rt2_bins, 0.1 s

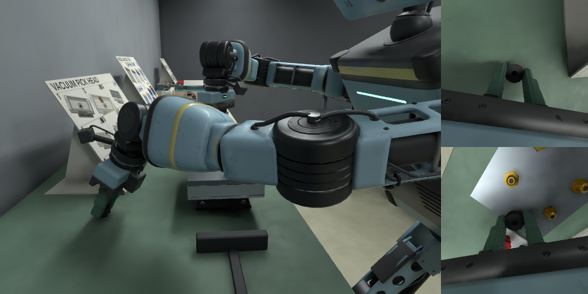R 488 -202 112, 0 0 -100, 60 80 0, 29. L 735 18 21, 48 -17 -86, -33 -94 0, 27. Base. Camera 541 596 309, -8 -96 -28, -100 8 0

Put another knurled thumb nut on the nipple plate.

0 128 128 128 128 128 128 255 127 128 135 128 128 128 255 128 128 128
